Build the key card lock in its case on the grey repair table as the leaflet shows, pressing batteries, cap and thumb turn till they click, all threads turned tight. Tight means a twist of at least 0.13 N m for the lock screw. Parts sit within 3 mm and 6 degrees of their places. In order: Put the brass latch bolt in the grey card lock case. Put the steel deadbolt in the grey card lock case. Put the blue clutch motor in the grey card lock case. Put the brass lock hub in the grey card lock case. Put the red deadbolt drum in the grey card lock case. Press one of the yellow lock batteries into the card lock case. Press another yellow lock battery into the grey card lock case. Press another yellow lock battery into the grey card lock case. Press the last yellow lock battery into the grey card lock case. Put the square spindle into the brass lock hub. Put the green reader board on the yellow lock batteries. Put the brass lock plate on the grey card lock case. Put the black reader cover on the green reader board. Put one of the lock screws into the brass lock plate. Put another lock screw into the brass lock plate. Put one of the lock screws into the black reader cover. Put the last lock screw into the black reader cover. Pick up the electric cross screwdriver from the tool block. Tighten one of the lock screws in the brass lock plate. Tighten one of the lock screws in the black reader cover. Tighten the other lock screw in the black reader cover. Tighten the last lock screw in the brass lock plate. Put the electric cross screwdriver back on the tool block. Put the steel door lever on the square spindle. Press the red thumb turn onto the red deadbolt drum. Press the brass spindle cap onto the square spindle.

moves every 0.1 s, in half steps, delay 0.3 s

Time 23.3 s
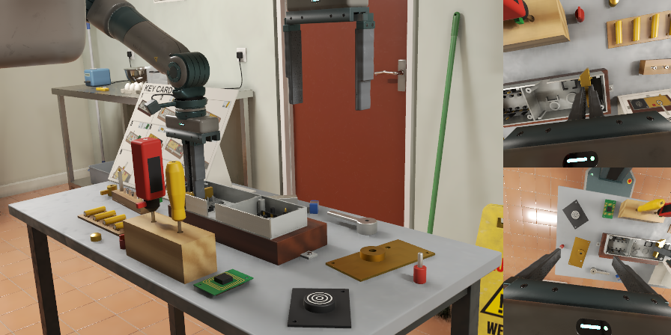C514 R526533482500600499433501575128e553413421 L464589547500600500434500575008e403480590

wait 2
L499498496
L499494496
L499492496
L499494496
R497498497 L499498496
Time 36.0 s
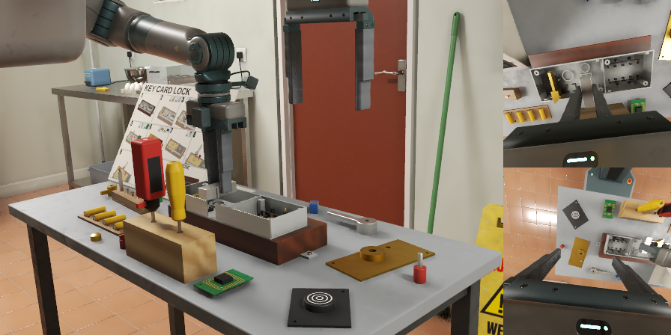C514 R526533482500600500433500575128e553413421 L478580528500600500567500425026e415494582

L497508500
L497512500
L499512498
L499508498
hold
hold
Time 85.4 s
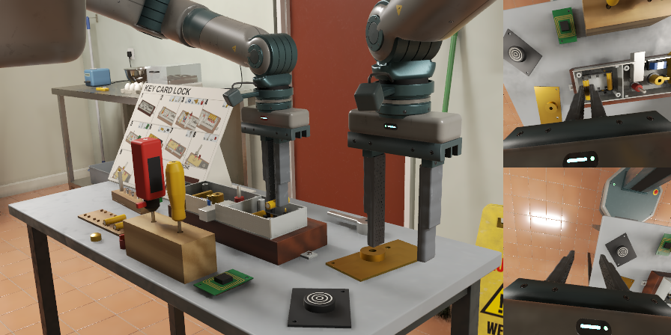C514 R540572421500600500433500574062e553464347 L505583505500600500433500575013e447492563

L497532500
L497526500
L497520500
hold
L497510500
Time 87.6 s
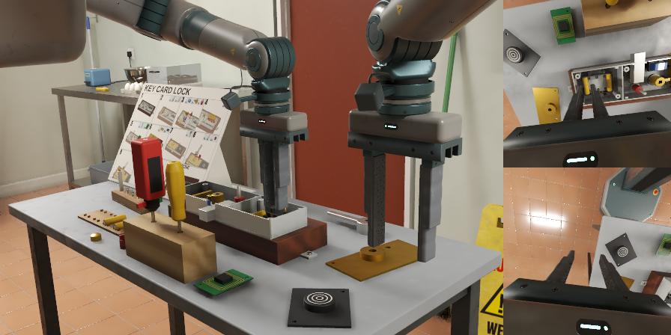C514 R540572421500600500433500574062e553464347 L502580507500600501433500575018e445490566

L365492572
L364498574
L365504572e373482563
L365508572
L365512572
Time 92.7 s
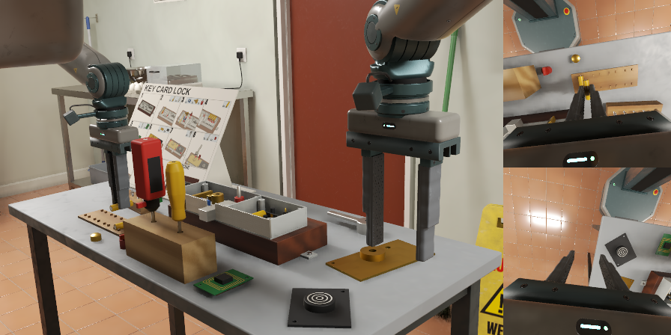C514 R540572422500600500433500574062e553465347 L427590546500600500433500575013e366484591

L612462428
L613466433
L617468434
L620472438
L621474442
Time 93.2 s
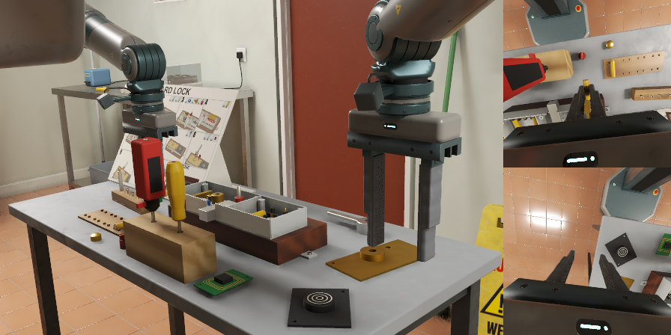C514 R540572422500600500433500574062e553465347 L451581530500600500433499575013e394487590

L623478445e626496455
L624482449e623492451
L628488454e616496446
L623496461
L615506467
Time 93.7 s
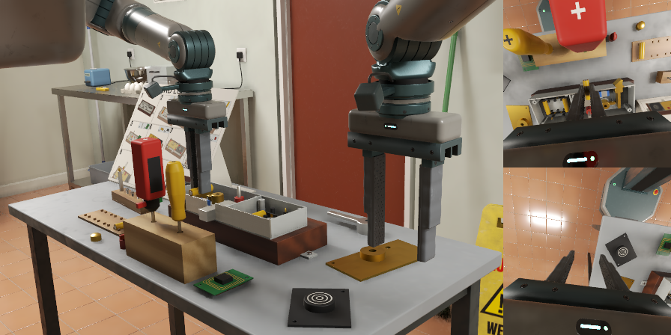C514 R540572421500600500433500574062e553464347 L474577520499600500433499575013e421487582

L592514476
L561520486
L532520495
L512512498
hold
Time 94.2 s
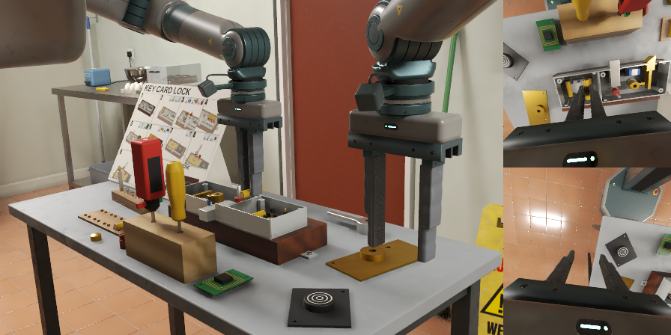C514 R540572421500600500433500574062e553465347 L496579514499600500433499575013e438489572

hold
hold
L499518498
L497536500
L497548500
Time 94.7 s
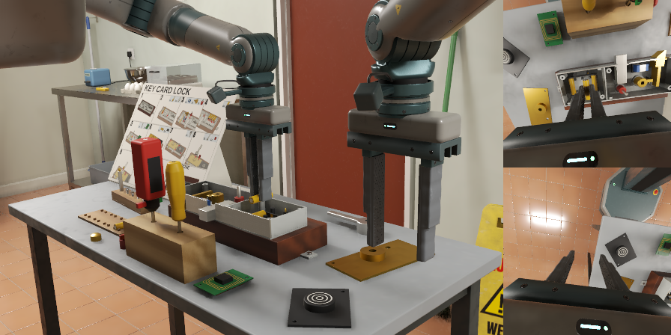C514 R540572421500600500433500574062e553465347 L498581513500600500433500575013e439490570

L496544501
L496530501
hold
hold
L497500500
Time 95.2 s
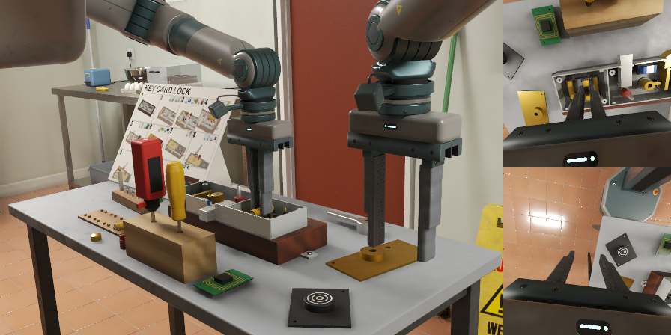C514 R540572421500600500433500574062e553465347 L498589513500600500433500575013e439494569

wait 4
L496498501
hold
hold
L496498501500500500510
L497498500500500500504
hold
hold
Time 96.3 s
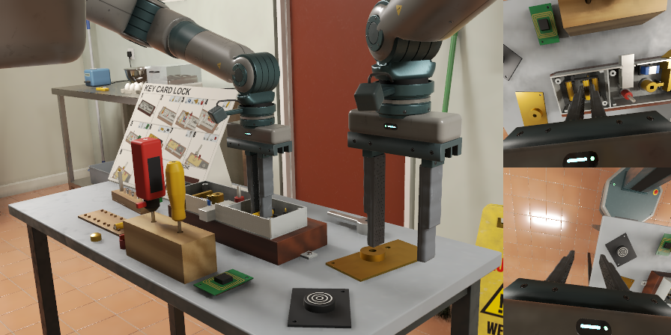C514 R540572421500600500433500574062e553465347 L498589513500600500433500575013e439495569

L498492501
L498482501
L497478500
L497482500
hold
hold
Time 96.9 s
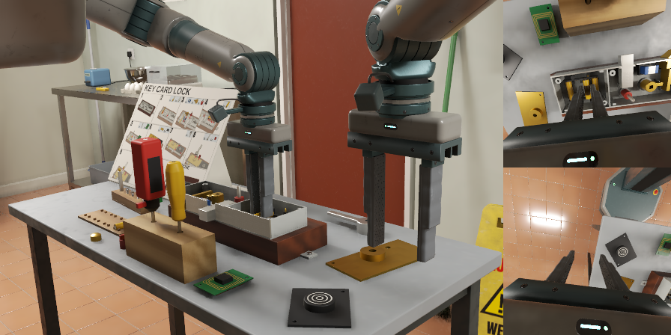C514 R540572421500600500433500574062e553465347 L498588514500600500433500575017e439494569

hold
L497498500500500500483
hold
hold
hold
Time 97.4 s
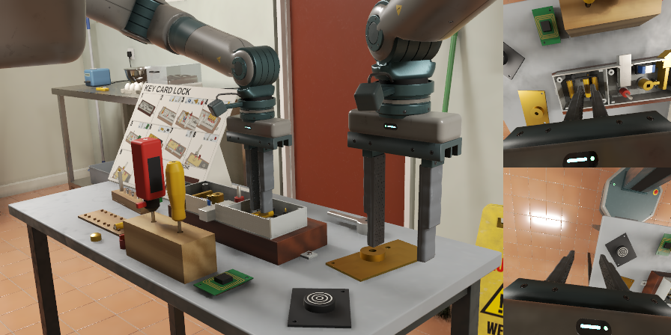C514 R540572421500600500433500574062e553465347 L498586513500600500433500575000e439493569

L497500500
L497506500
L497512500
L497516500
L498516501
L497518503
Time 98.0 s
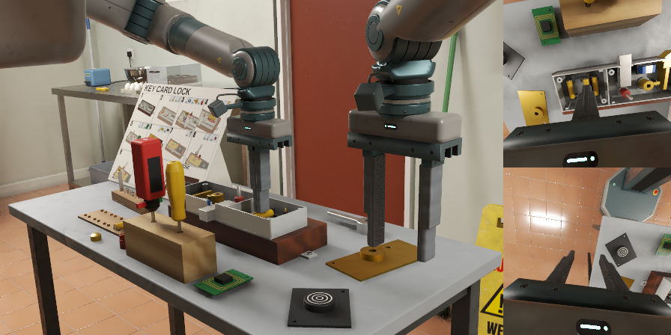C514 R540572421500600500433500574062e553465347 L498587513500600500433500575000e439494569

L497518503
hold
hold
hold
L497496503
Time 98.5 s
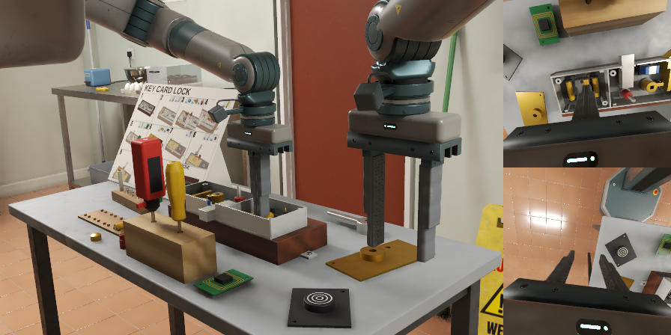C514 R540572421500600500433500574062e553465347 L498589513500600500433500575000e439495569

L494480502
L481456508
L463434515
L430434529
L402446542500500500528
L381466551
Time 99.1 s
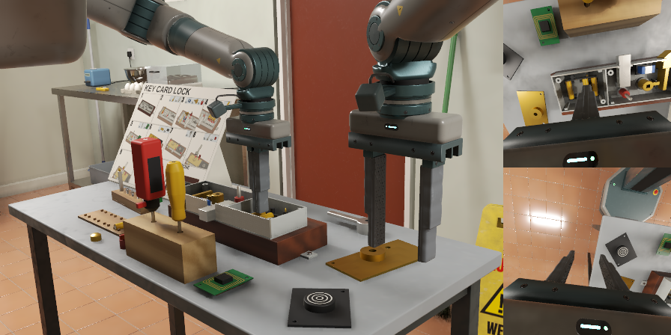C514 R541572422500600500433500574062e553465347 L496584515500600500433500575000e437492571

L372480556
L368494557
L367502558
L365512557
L367518555e364492537
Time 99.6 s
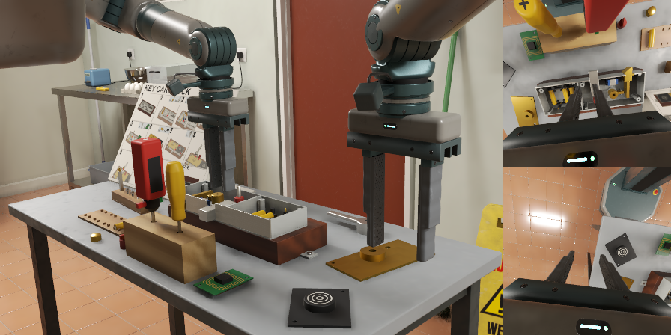C514 R540572422500600500433500574062e553465347 L474577524501600500433500575028e418486584

L368524557500498500500e361490529
L371530557e362490521
L372538556
L376546553
L386554547
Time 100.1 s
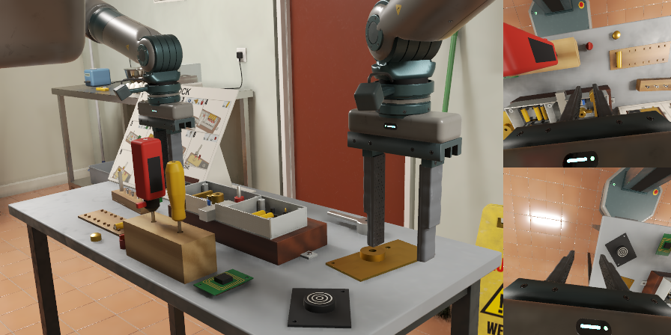C514 R540572421500600500433500574062e553465347 L445581537501600500433500574028e389485591

L404558541
L432554528
L460544517
L481528508
hold
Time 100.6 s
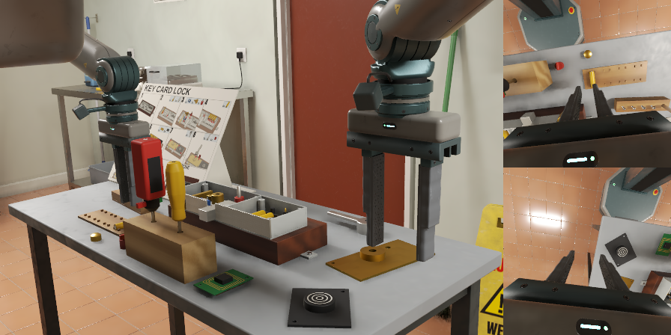C514 R540572422500600500433500574062e553465347 L427591545501600500433500574028e366485590

hold
hold
hold
L499512496
L499524493500502500500
L499536493
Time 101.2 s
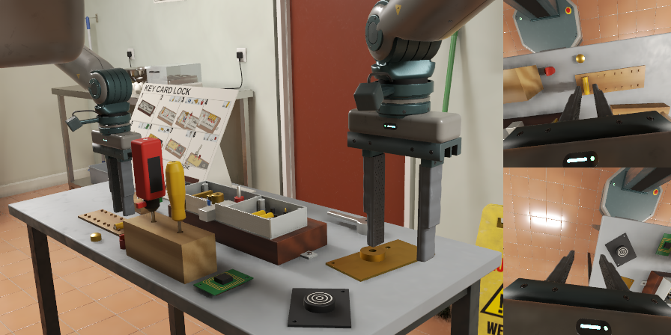C514 R540572422500600500433500574062e553465347 L425595546500600500433500574028e364487590

L499536498
L499528498
hold
hold
hold
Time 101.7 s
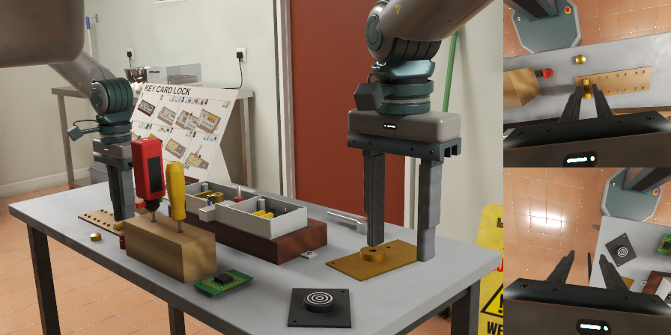C514 R540572422500600500433500574062e553465347 L425601546500600500433500574028e366490589

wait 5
L499498498500500500479
hold
hold
hold
L499494498
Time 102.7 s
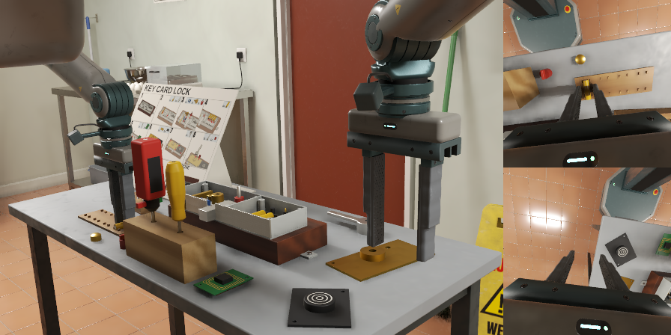C514 R540572422500600500433500574062e553465347 L425602546500600500433500575013e366491589

L499482498e504486505
L508462494
L524440482
L549428465
L575424446
L595432432
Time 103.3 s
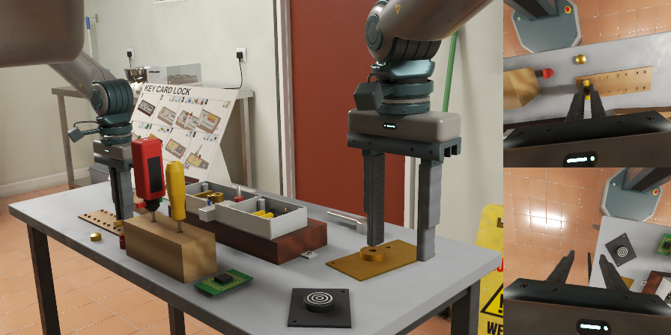C514 R540572422500600500433500574062e553464347 L426598545500600500433500574013e367488590

L608440424e644504495
L613450420
L616456420
L617462422
L621466423
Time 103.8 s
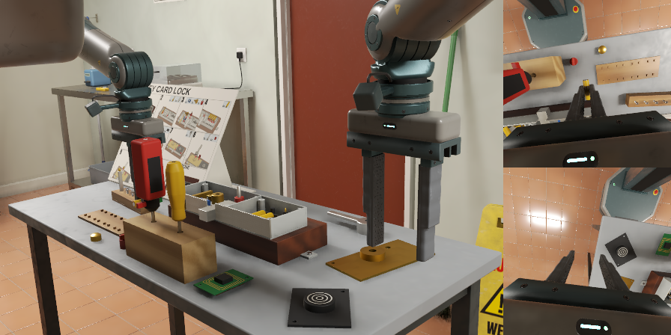C514 R540572422500600500433500574062e553465347 L442585534500600500433500574013e390488590

L624470427
L627476431
L631482439
L634488449e620496438
L633496460e607496438
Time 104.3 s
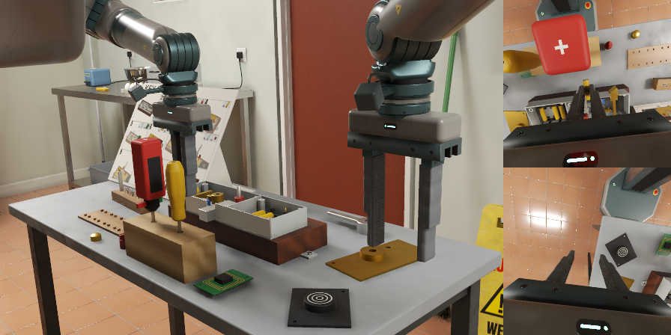C514 R540572421500600500433500574062e553464347 L467578519500600500433499574013e419490582

L626506474
L604516484
L571524495
L540522501
L517514502
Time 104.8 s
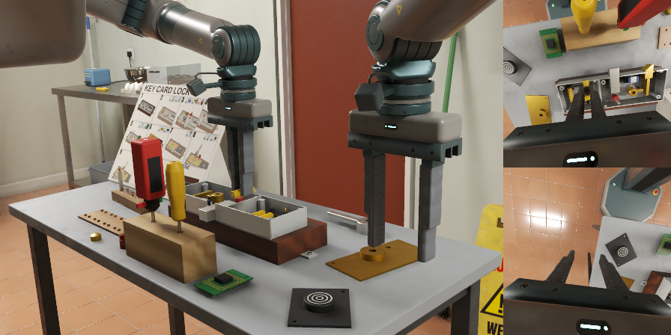C514 R540572421500600500433500574062e553465347 L494577510499600500433499574013e440490570

hold
hold
hold
hold
L496518501
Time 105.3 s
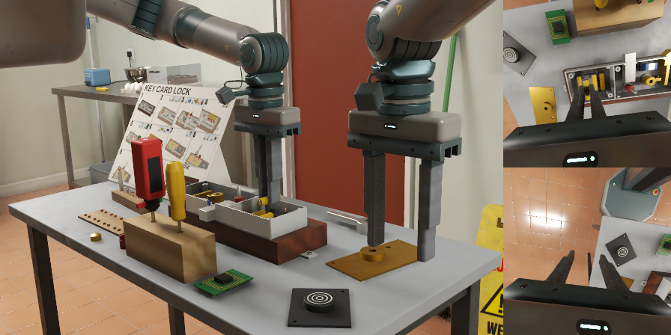C514 R540572422500600500433500574062e553465347 L502581509500600500433500574013e443491567

L494536499
L494548499
L497544500
L497530500
hold
hold
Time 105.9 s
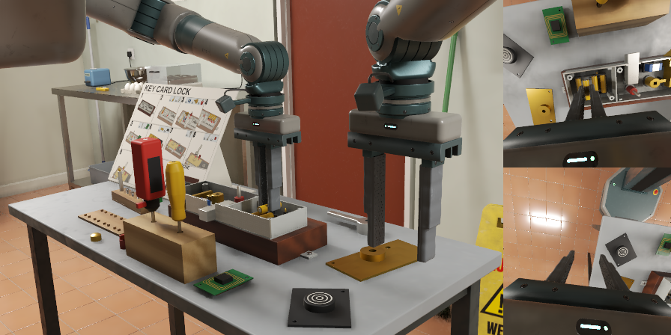C514 R540572421500600500433500574062e553465347 L501586509500600500433500575013e442495566

hold
hold
hold
L497500500500500500510
L497500500500500500504
hold
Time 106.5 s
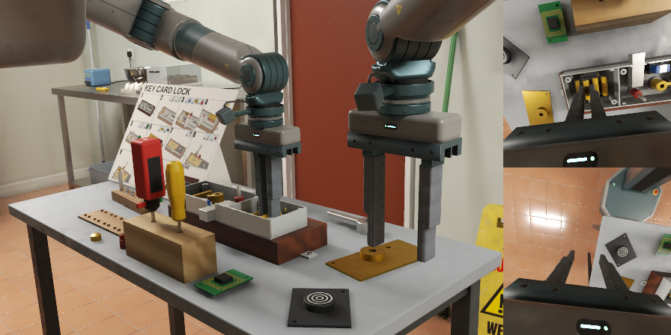C514 R540572421500600500433500574062e553465347 L501589509500600500433500575013e442496565

hold
L498494501
L498484501
L498478501
L497480500
hold
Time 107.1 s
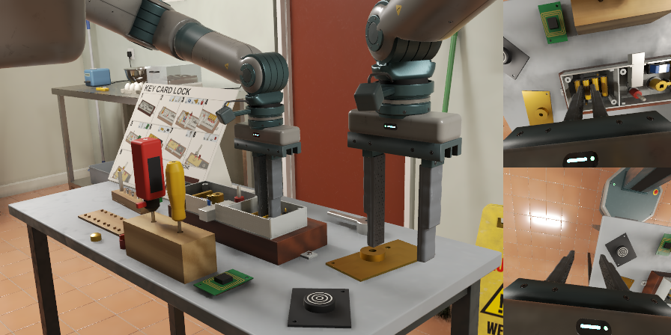C514 R540572421500600500433500574062e553465347 L501588509500600500433500575017e442496565

hold
hold
L497498500500500500483
hold
hold
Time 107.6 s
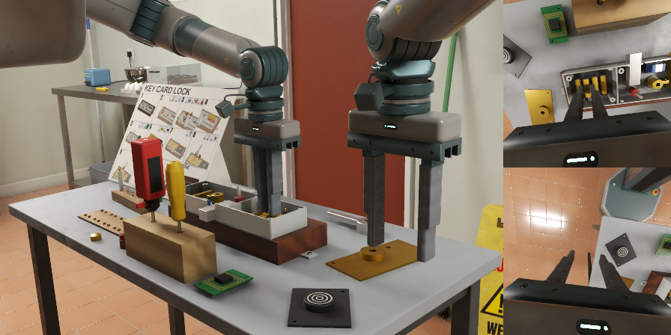C514 R540572421500600500433500574062e553465347 L501586509500600500433500574016e442495566

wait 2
L498504501
L498508501
L497514500
L497516500
L497518500
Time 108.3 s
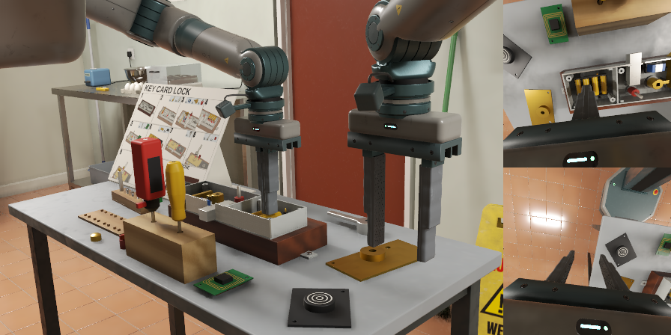C514 R540572421500600500433500574062e553465347 L502587509500600500433500575000e442495566

L497520500
hold
hold
hold
L496496501
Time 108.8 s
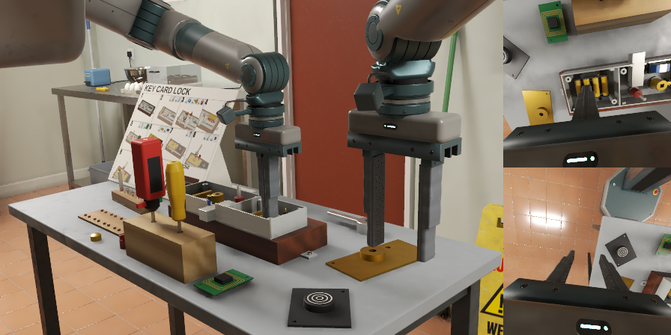C514 R540572421500600500433500574062e553465347 L502589509500600500433500575000e442496565

L493480504
L481460515
L466442534
L441440557500502500500
L422446578500502500522
L407458592500504500500
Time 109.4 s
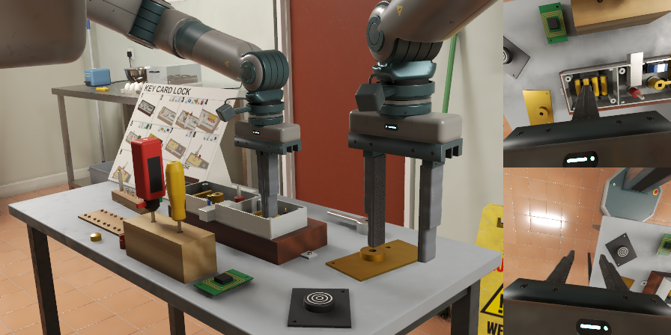C514 R541572421500600500433500574062e553465347 L501586510500600500433500575000e440493568

L403466599
L401472600498504501500
L400476598
L398480600500504500500
L397484601501504502500
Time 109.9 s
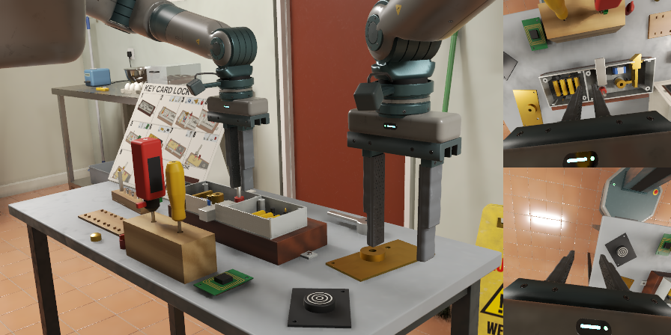C514 R540572422500600500433500574062e553465347 L483576529501600500435500576022e420485583

L396488604
L398490602e372462530
L398490603500504500500
L398492602500504500500
L397494601500504500500
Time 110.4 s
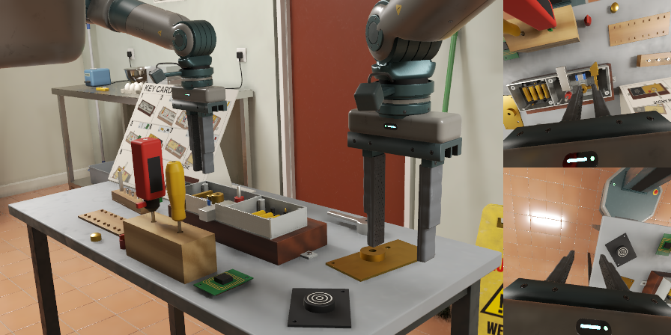C514 R540572421500600500433500574062e553465347 L463573549500600500437500577022e394479592

L398496602
L399498601501504502500
L399500601
L399502601501504502500e394478484
L398504602e401478481
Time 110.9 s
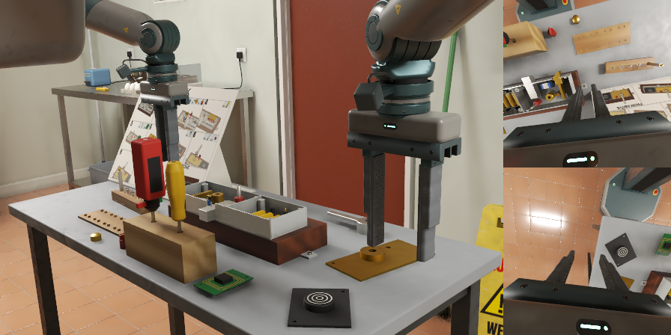C514 R540572422500600500433500574062e553465347 L445572568501600500438500579022e366473593

L398508602500502500500e410480479
L401514600500502500500e420484478
L406522593
L418526583
L438528559
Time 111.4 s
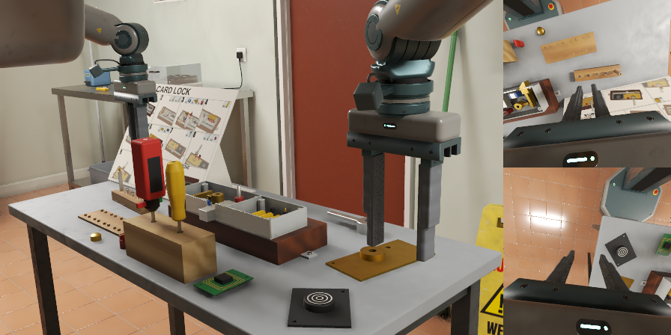C514 R540572422500600500433500574062e553465347 L422574591500600500440500580022e346468589

L459526539
L478518518
hold
hold
hold
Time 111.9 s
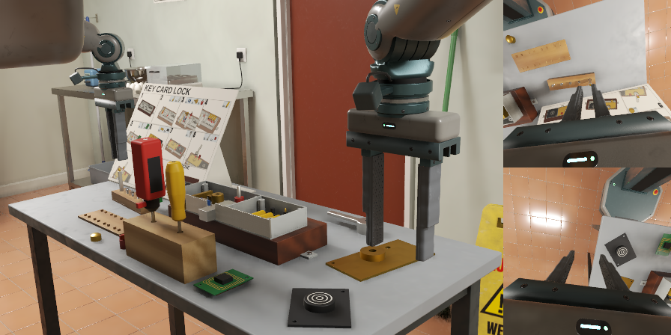C514 R540572422500600500433500574062e553465347 L411579603500600500441500581022e339469587

hold
hold
hold
L500498497500502500500
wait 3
L499514498
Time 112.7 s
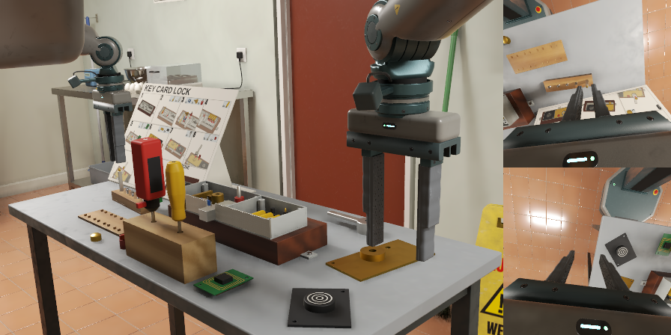C514 R540572422500600500433500574062e553465347 L410579603500600500441500581022e339469587

L499532498
L499550498
L499556498
L500552500
L499544498
L499528498
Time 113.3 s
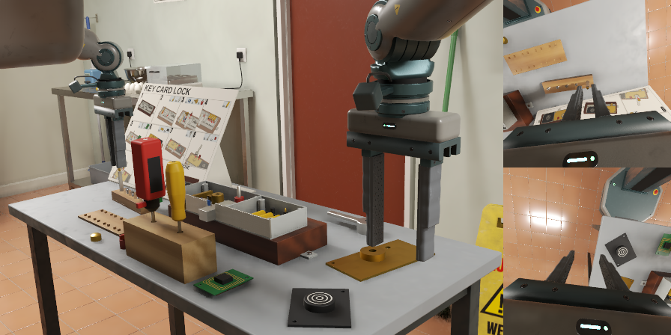C514 R540572422500600500433500574062e553465347 L410585603500600500441500581022e341471587

hold
hold
hold
hold
L499498498502500499478
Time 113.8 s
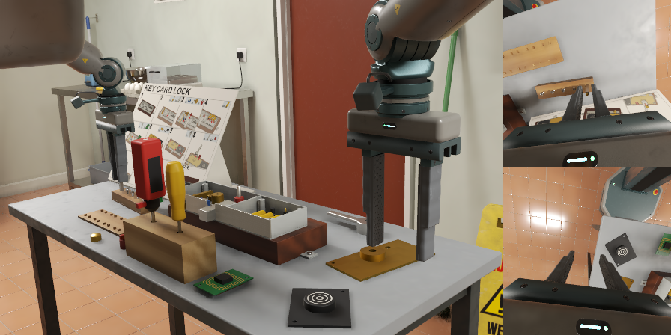C514 R540572422500600500433500574062e553465347 L411592603500600500441500581022e344474588

hold
L499498498
hold
L499484498
L499458498
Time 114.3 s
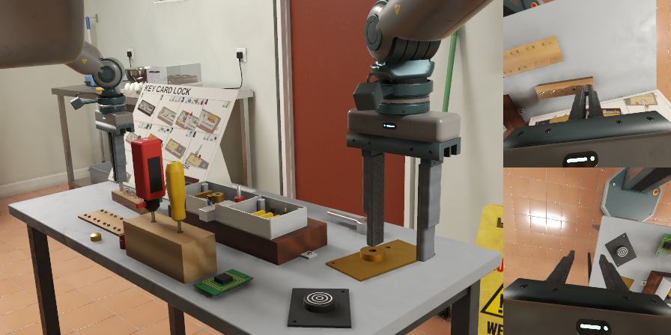C514 R540572422500600500433500574062e553465347 L411592603500600500441500581007e343474588

L508434491
L525422474498498501500e497472503
L547426451e515476509
L572432430498496501500e542482517
L589442413
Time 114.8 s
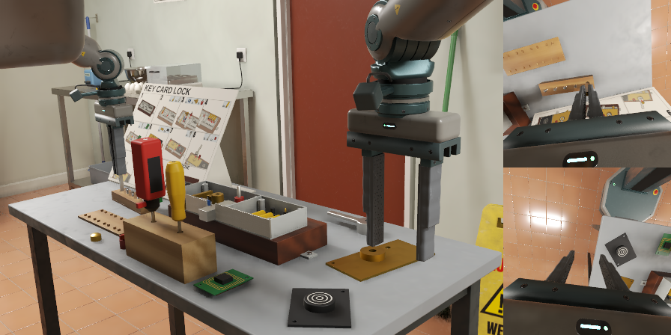C514 R540572422500600500433500574062e553465347 L413582601501600500441500581007e341471587

L598450406500496500500
L603456402500496500500
L603462399500494500500
L605466398
L604470396499494498500e622506516
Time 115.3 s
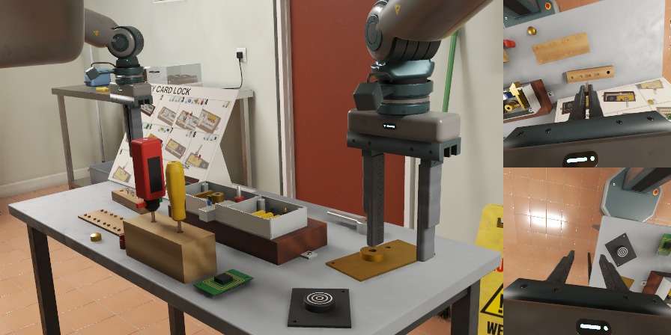C514 R540572422500600500433500574062e553465347 L429573586500600500439500579007e352469591

L605474398499494498500
L605478398
L606484397500496500500
L606490397500496500500
L603498399499496498500
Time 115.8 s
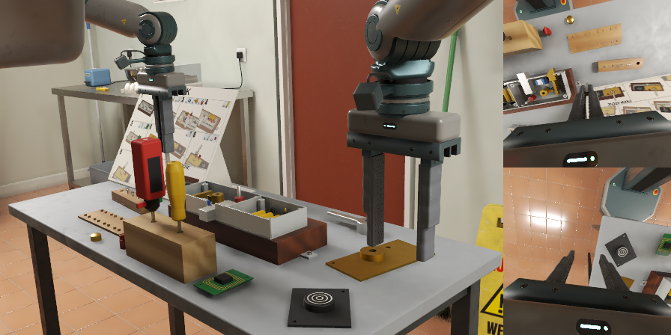C514 R540572422500600500433500574062e553465347 L451567566500600500436500577007e376471594

L596508405499496498500
L577518424e606524475
L552526447
L527524470
hold
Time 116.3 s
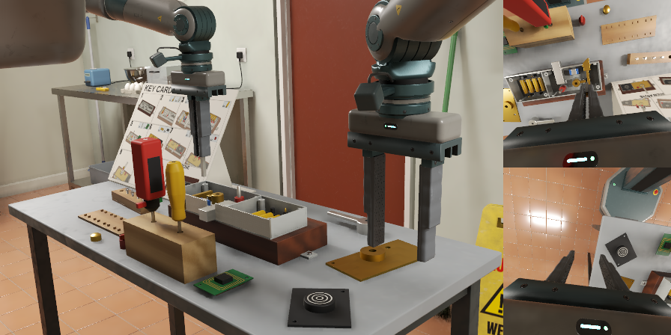C514 R540572421500600500433500574062e553465347 L473568545500600500434500575007e403476591

hold
L499500498
hold
hold
L498508501
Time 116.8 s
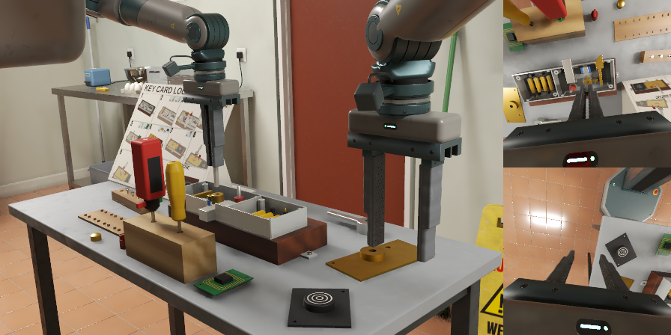C514 R540572421500600500433500574062e553465347 L475570543500600500434500575007e408478589

L497518503
L497526503
L496524501
L497516500
L497508500
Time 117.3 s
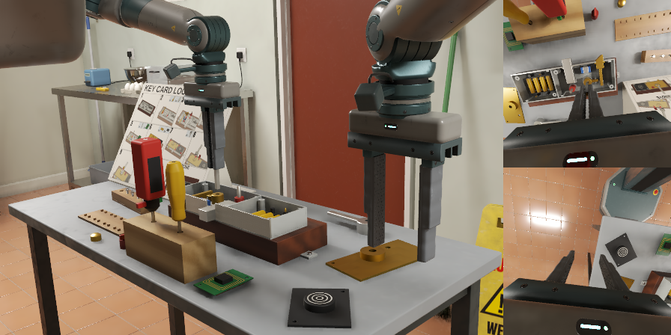C514 R540572421500600500433500574062e553465347 L475573543500600500434500575007e408479589

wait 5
L496500501
hold
hold
L496512501
L497526500
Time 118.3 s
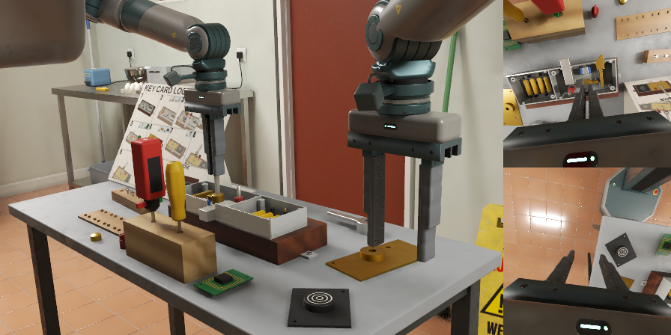C514 R540572421500600500433500574062e553465347 L475575543500600500434500575007e408481588

L497532500
L497530500
L497520500
hold
hold
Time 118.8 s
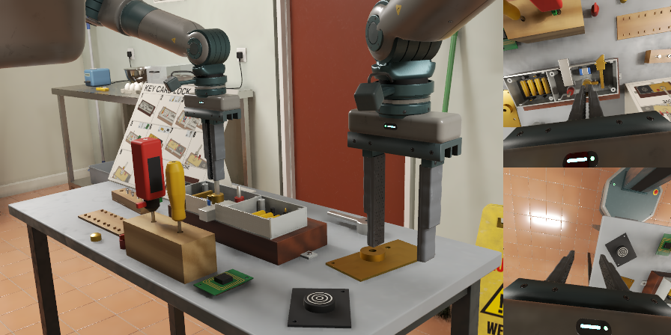C514 R540572421500600500433500574062e553465347 L475579543500600500434500575007e408484588

hold
L497500500500500500510
L497500500500500500507
hold
hold
